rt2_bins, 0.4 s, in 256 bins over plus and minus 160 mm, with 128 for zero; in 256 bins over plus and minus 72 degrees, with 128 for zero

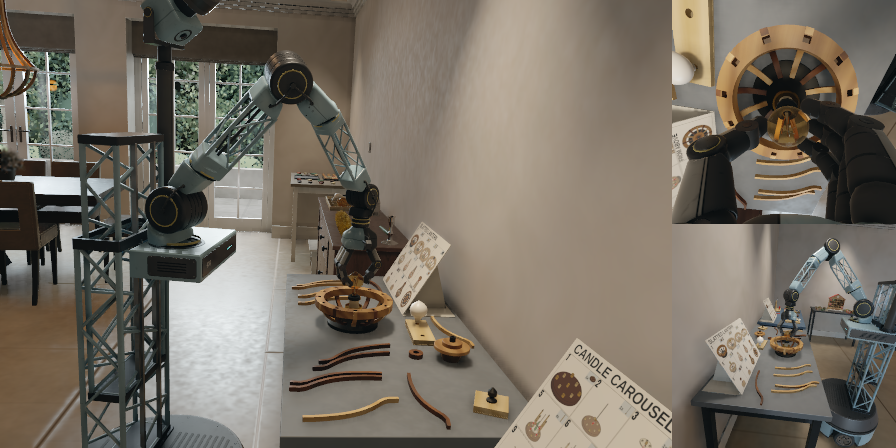R 591 205 160, 0 0 -100, -96 -29 0, 50, tips 0 -32 174, 30 30 177, 0 41 178, -30 31 177. Base. Camera 655 -1475 674, -8 98 -20, 99 10 5

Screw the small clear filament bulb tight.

0 128 125 128 128 128 62 196 128 130 128 128 126 128 128 126 128 128 127 128 128 128 128
